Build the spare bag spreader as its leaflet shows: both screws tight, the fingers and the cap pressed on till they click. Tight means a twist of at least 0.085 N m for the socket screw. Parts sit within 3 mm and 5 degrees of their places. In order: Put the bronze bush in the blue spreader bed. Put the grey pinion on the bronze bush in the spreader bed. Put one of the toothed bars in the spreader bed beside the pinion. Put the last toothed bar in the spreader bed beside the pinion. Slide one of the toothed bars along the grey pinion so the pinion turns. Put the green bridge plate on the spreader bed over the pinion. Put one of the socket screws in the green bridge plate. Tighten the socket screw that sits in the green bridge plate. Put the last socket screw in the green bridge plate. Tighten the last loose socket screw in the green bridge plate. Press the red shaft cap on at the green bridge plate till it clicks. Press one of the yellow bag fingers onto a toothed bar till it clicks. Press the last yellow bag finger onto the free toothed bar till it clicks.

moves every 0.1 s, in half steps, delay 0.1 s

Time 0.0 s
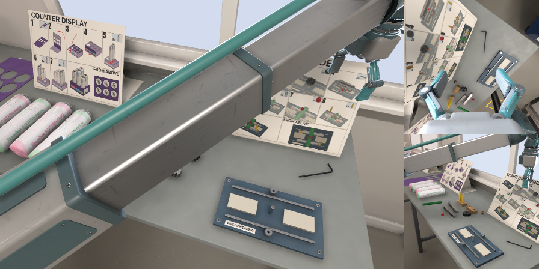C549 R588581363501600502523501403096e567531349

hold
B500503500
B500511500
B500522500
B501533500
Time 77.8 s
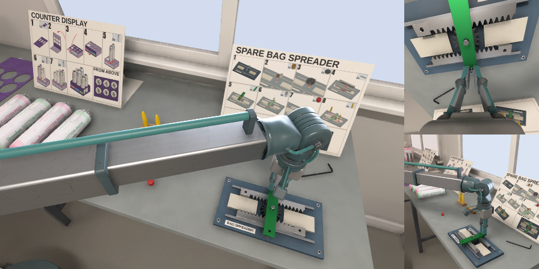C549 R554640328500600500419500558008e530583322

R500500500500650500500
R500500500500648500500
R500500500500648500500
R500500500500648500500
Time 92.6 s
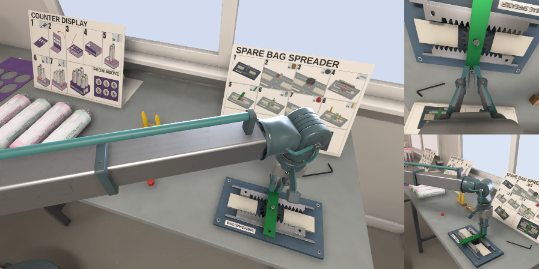C549 R554640328500600500405500531008e530584322

R500500500500648500500
R500500500500650500500
R500500500500650500500
R500500500500650500500
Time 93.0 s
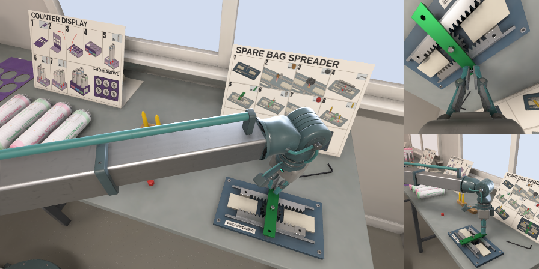C549 R554640328500600500457500590008e530584322

R500500500500648500500
R500500500500648500500
R500500500500648500500
R500500500500648500500
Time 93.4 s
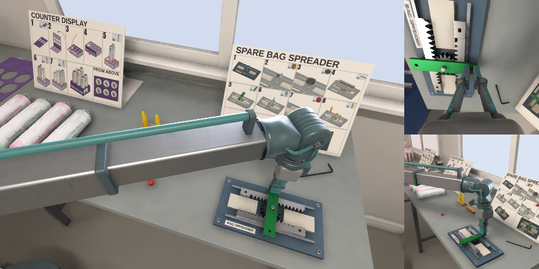C549 R554640328500600500535500594008e530584322

R500500500500648500500
R500500500500648500500
R500500500500648500500
R500500500500648500500
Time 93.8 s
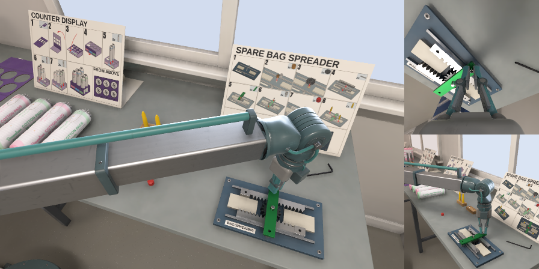C549 R554640328500600500592500540008e530584322

R500500500501648498500
R500500500501642498500
R500500500500604500500
R500500500500562500500
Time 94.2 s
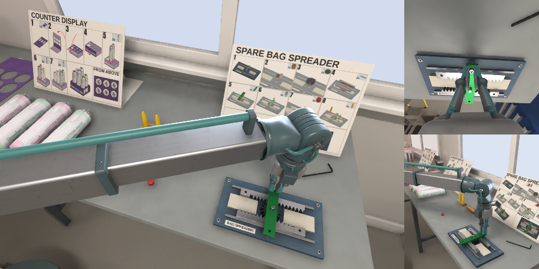C549 R554640328500600500594500466008e530584322

hold
hold
hold
hold
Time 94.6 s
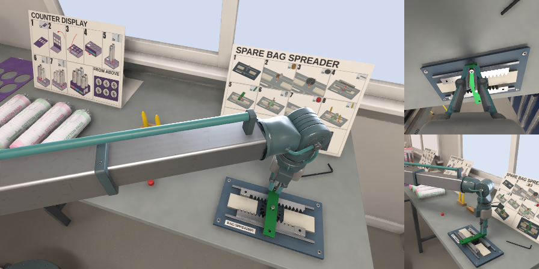C549 R554640328500600500590500455008e530584322

R500500500500500500514
R500500500500500500509
hold
hold
R500502500500492500500
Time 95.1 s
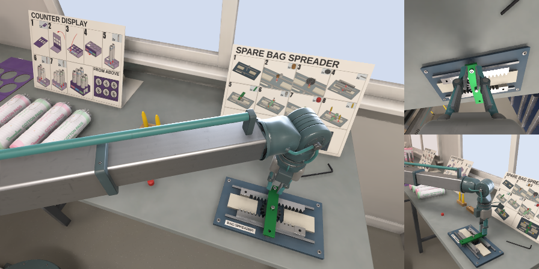C549 R554640328500600500590500455017e530584322

R500500500500454500500
R500500500500412500500
R500500500500376500500
R500500500500360500500
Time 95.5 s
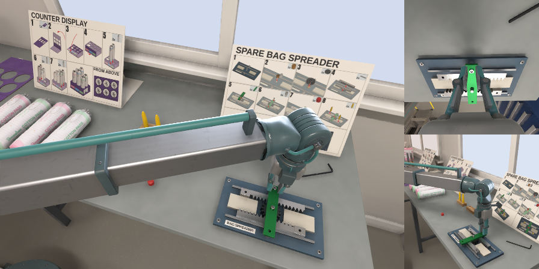C549 R554641328500600500600500490017e530584322

R500500500500354500500
R500500500500352500500
R500500500500352500500
R500500500500352500500
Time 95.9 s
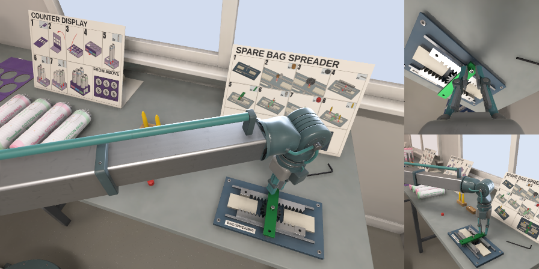C549 R554641328500600500577500564017e530584322

R500500500500352500500
R500500500500352500500
R500500500500352500500
R500500500500352500500
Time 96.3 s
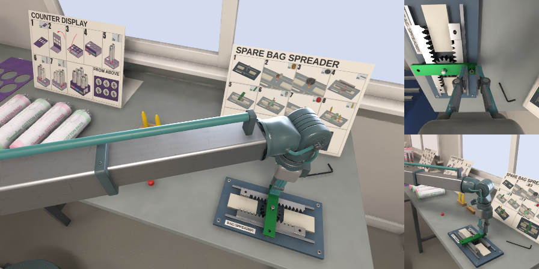C549 R554641328500600500507500600017e530584322

R500500500500352500500
R500500500500352500500
R500500500500352500500
R500500500500352500500
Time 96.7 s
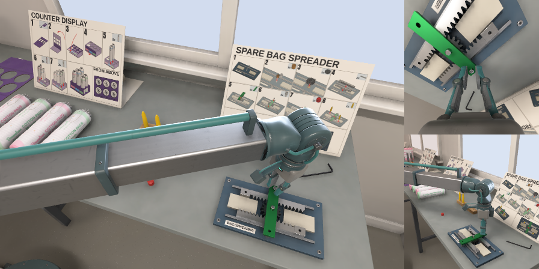C549 R554641328500600500433500574017e530584322

R500500500500352500500
R500500500500350500500
R500500500500350500500
R500500500500352500500
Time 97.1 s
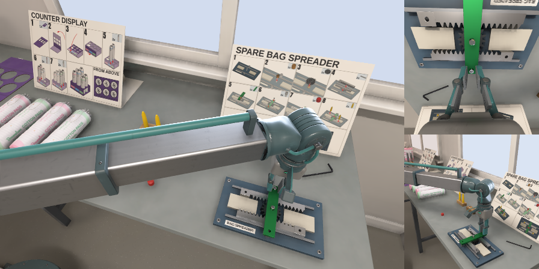C549 R554641328500600500400500503017e530584322

R500500500500352500500
R500500500500352500500
R500500500500352500500
R500500500500352500500
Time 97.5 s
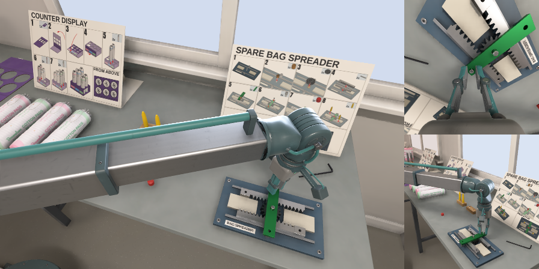C549 R554641328500600500428500430017e530584322

R500500500501352498500
R500500500501358498500
R500500500500396500500
R500500500500440500500
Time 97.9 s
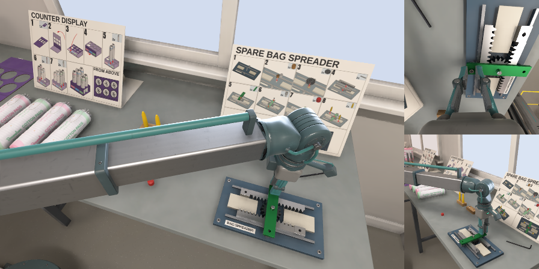C549 R554641328500600500495500400017e530584322

hold
hold
hold
R500500500500500500483
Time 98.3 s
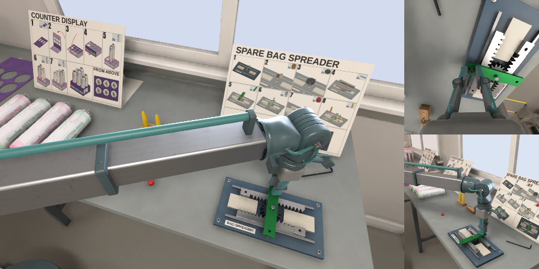C549 R554641328500600500506500400017e530584322

hold
hold
hold
hold
hold
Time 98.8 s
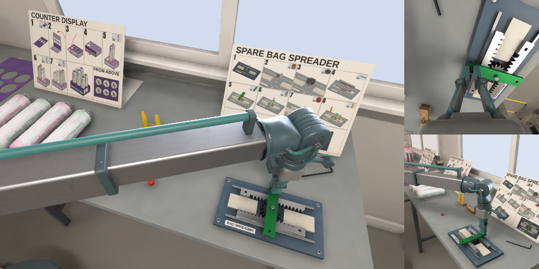C549 R554641328500600500506500400008e530584322

R500500500500506500500
R500500500500544500500
R500500500500588500500
R500500500500622500500
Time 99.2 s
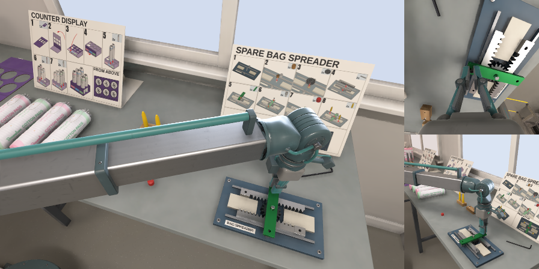C549 R554641328500600500495500400008e530584322

R500500500500638500500
R500500500500646500500
R500500500500648500500
R500500500500648500500
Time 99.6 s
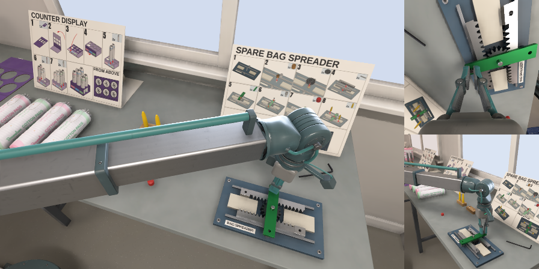C549 R554641328500600500429500429008e530584322

R500500500500648500500
R500500500500648500500
R500500500500648500500
R500500500500648500500
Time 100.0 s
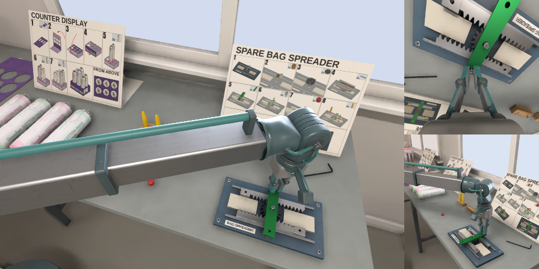C549 R554641328500600500400500502008e530584322

R500500500500648500500
R500500500500650500500
R500500500500650500500
R500500500500648500500
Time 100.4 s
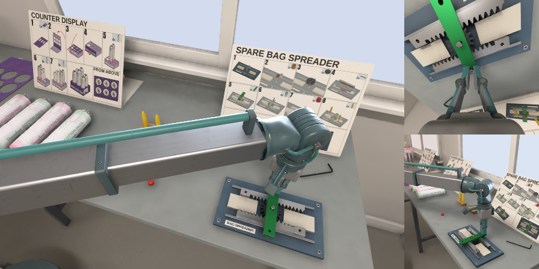C549 R554641328500600500432500573008e530584322

R500500500500648500500
R500500500500648500500
R500500500500648500500
R500500500500648500500
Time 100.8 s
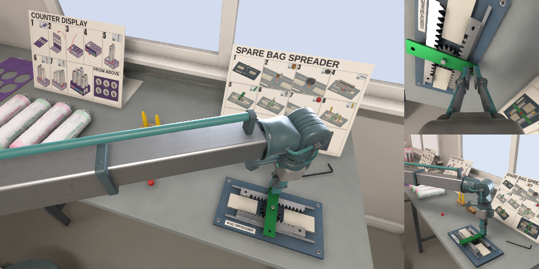C549 R554641328500600500506500600008e530584322

R500500500500648500500
R500500500500650500500
R500500500500650500500
R500500500500648500500
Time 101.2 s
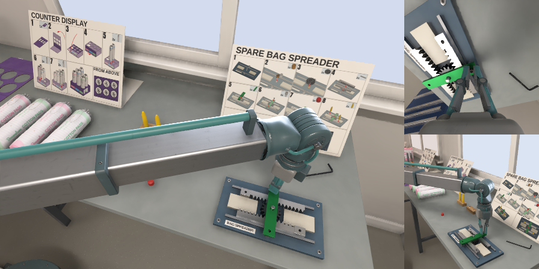C549 R554641328500600500576500565008e530584322

R500500500500648500500
R500500500500648500500
R500500500500642500500
R500500500500604500500
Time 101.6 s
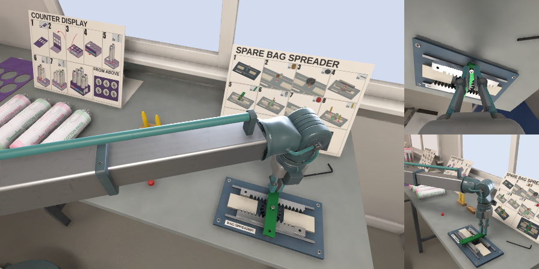C549 R554641328500600500600500490008e530584322

R500500500500560500500
hold
hold
hold
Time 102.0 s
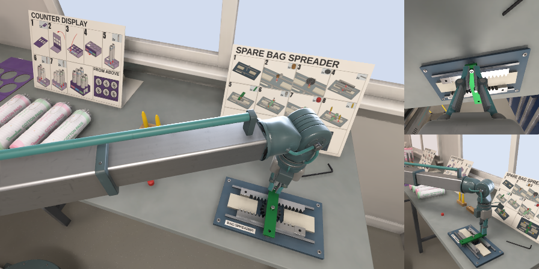C549 R554641328500600500590500456008e530584322

hold
R500500500500500500514
R500500500500500500509
hold
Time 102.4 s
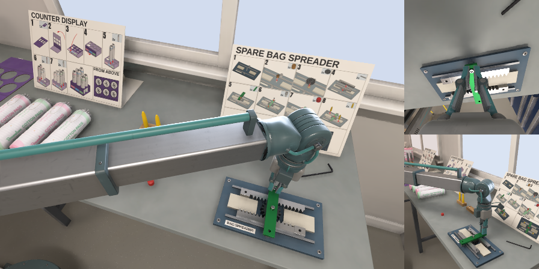C549 R554641328500600500590500456015e530584322

hold
hold
hold
R500500500500492500500
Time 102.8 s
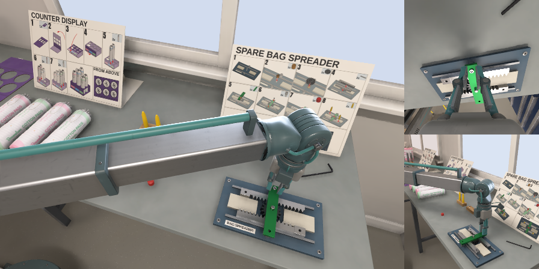C549 R554641328500600500590500456017e530584322

R500500500500456500500
R500500500500412500500
R500500500500378500500
R500500500500360500500
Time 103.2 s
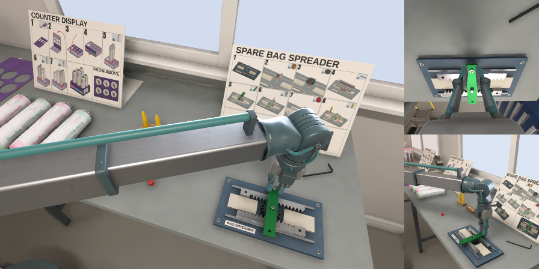C549 R554641328500600500600500490017e530584322

R500500500500354500500
R500500500500352500500
R500500500500352500500
R500500500500352500500
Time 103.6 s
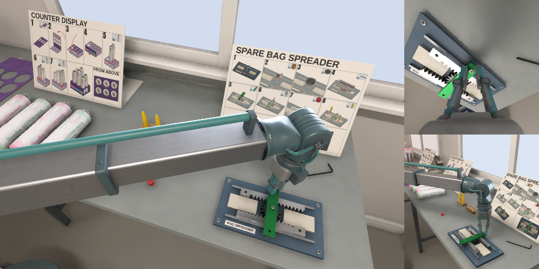C549 R554641328500600500577500564017e530584322

R500500500500352500500
R500500500500352500500
R500500500500352500500
R500500500500352500500
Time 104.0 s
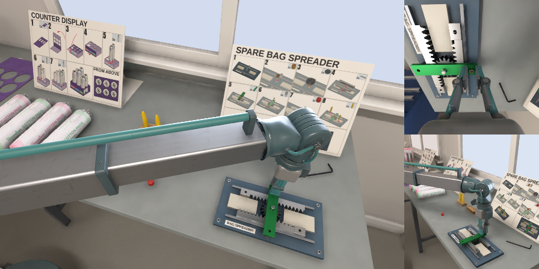C549 R554641328500600500507500600017e530584322

R500500500500352500500
R500500500500352500500
R500500500500352500500
R500500500500352500500
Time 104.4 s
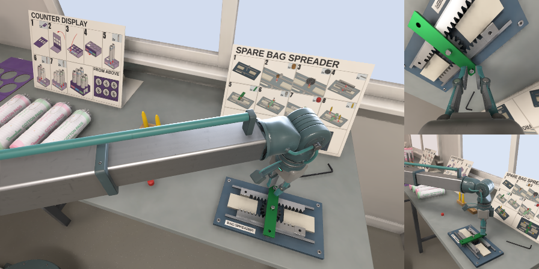C549 R554641328500600500433500574017e530584322

R500500500500352500500
R500500500500352500500
R500500500500350500500
R500500500500350500500
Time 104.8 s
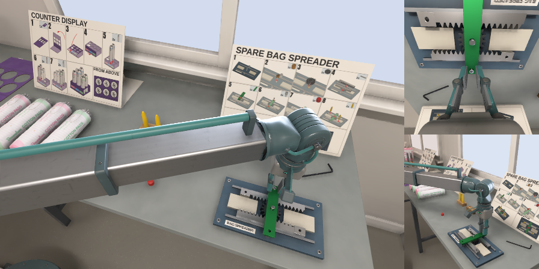C549 R554641328500600500400500503017e530584322

R500500500500352500500
R500500500500352500500
R500500500500352500500
R500500500500352500500
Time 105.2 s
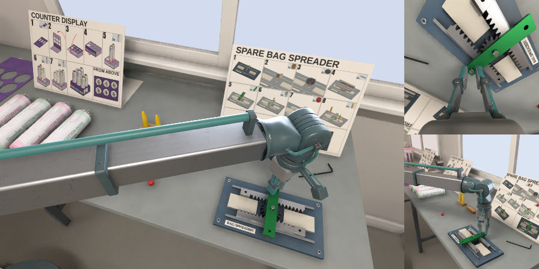C549 R554641328500600500428500430017e530584322

R500500500500352500500
R500500500500358500500
R500500500500396500500
R500500500500440500500
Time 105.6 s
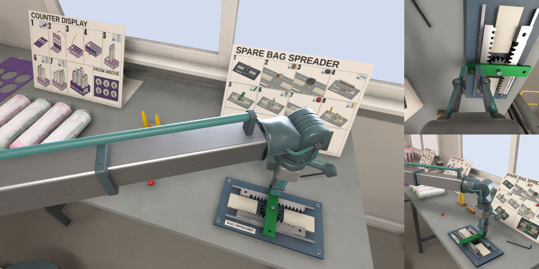C549 R554641328500600500496500400017e530584322

hold
hold
hold
R500500500500500500483
